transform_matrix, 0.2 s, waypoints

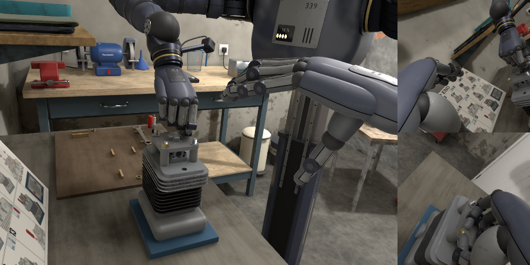R 469 -55 1054, -1 -1 -100, 44 90 -1, 1, tips 19 37 105, 18 60 107, 7 45 63, -10 42 56, -22 42 51. L 593 197 1167, 3 -65 -76, -3 76 -65, 96, tips 15 12 123, 21 -106 124, 4 -107 125, -13 -107 121, -28 -103 103. Base. Camera 895 335 1286, -73 -58 -36, -65 76 7
right matrix: -0.899 0.437 -0.005 0.469 0.437 0.899 -0.010 -0.055 0.000 -0.012 -1.000 1.054; gripper: 0.001; thumb: 0.019 0.037 0.105; index: 0.018 0.060 0.107; middle: 0.007 0.045 0.063; ring: -0.010 0.042 0.056; little: -0.022 0.042 0.051
left matrix: -0.999 -0.034 0.032 0.593 -0.047 0.762 -0.646 0.197 -0.002 -0.647 -0.763 1.167; gripper: 0.096; thumb: 0.015 0.012 0.123; index: 0.021 -0.106 0.124; middle: 0.004 -0.107 0.125; ring: -0.013 -0.107 0.121; little: -0.028 -0.103 0.103
base: 0.000 0.000 0.000

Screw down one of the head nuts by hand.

right matrix: -0.778 0.629 -0.002 0.472 0.629 0.778 -0.002 -0.056 0.000 -0.003 -1.000 1.054; gripper: 0.000; thumb: 0.019 0.038 0.104; index: 0.018 0.059 0.106; ring: -0.011 0.042 0.056; little: -0.021 0.042 0.051
left matrix: -0.999 -0.035 0.032 0.594 -0.048 0.763 -0.645 0.196 -0.001 -0.646 -0.763 1.166; thumb: 0.016 0.012 0.123; middle: 0.004 -0.106 0.125; little: -0.028 -0.105 0.103
